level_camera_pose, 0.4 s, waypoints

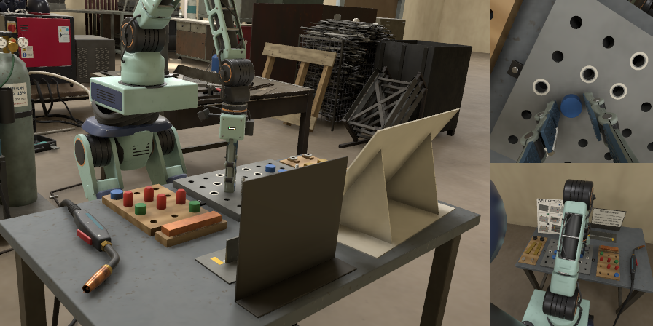R -9 445 1224, 0 100 0, 6 0 100, 40. Base. Camera 488, 2 31 95, 100 -7 0
R498611556500600500506500600040 B500500500

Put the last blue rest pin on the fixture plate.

R494599555500600500506500600040
